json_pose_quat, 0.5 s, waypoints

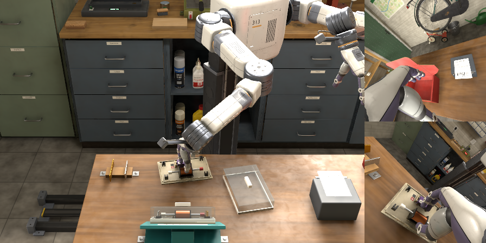R 403 -529 51, 0 0 -100, -94 34 0, 34, tips 15 22 124, 24 71 125, 6 71 125, -10 41 61, -21 40 56. L 623 -57 302, 0 0 -100, -100 0 0, 96, tips 15 12 123, 21 -106 124, 4 -106 125, -13 -107 122, -28 -104 102. Base. Camera 1360 -1112 1009, -70 42 -57, 51 86 0
{"right": {"position": [0.403, -0.529, 0.051], "rotation": [0.002, -0.576, 0.817, 0.000], "gripper": 0.034, "thumb": [0.015, 0.022, 0.124], "index": [0.024, 0.071, 0.125], "middle": [0.006, 0.071, 0.125], "ring": [-0.010, 0.041, 0.061], "little": [-0.021, 0.040, 0.056]}, "left": {"position": [0.623, -0.057, 0.302], "rotation": [0.000, 0.707, -0.707, 0.000], "gripper": 0.096, "thumb": [0.015, 0.012, 0.123], "index": [0.021, -0.106, 0.124], "middle": [0.004, -0.106, 0.125], "ring": [-0.013, -0.107, 0.122], "little": [-0.028, -0.104, 0.102]}, "base": [0.000, 0.000, 0.000]}

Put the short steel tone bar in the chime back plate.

{"right": {"position": [0.362, -0.591, 0.086], "rotation": [0.000, -0.758, 0.652, -0.001], "gripper": 0.020, "thumb": [0.015, 0.030, 0.124], "index": [0.024, 0.064, 0.125], "middle": [0.007, 0.063, 0.125], "ring": [-0.010, 0.040, 0.066], "little": [-0.022, 0.039, 0.059]}, "left": {"position": [0.622, -0.057, 0.302]}}
